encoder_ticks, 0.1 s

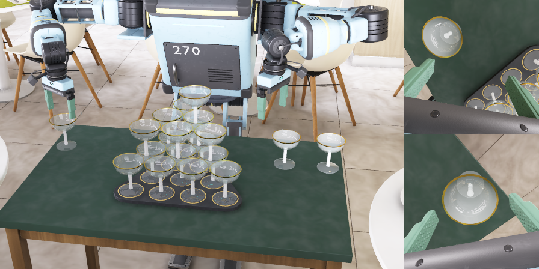R joints 125 99 -111 131 -101 81 -118, 312 -450 138, 0 -1 -100, -50 -87 1, 106. L joints 134 63 -105 133 96 -85 129, 373 263 227, 0 1 -100, 87 -50 -1, 106. Torso joints 404. Base. Camera 1907 310 960, -87 -15 -48, -17 99 -1
3467,3175,782,3534,904,2970,710,106,3571,2767,850,3562,3135,1078,3515,106,404,0,0,2048

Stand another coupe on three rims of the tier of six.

3467,3174,781,3533,903,2970,711,106,3538,2835,795,3614,3053,1113,3505,106,404,0,0,2048
